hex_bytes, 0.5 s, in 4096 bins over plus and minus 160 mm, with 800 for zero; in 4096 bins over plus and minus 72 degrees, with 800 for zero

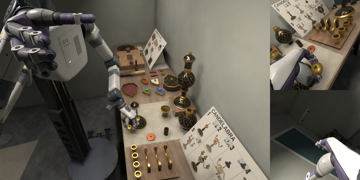R -104 82 259, 96 -2 -29, -29 0 -96, 96, tips 15 -12 123, 21 106 124, 4 106 125, -13 107 122, -28 104 102. L -74 835 692, -4 97 -23, -92 5 38, 37, tips 15 -21 124, 24 -73 125, 6 -73 125, -9 -40 60, -21 -40 54. Base. Camera 884, -3 62 79, 100 5 0

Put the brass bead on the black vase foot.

8008008008008008000008008008008008008008008008008008008008008008007947811E28557F1697C7B80C7AF7E67FD8197FB80181C7F17FB7F07E27F97F37DD800800800
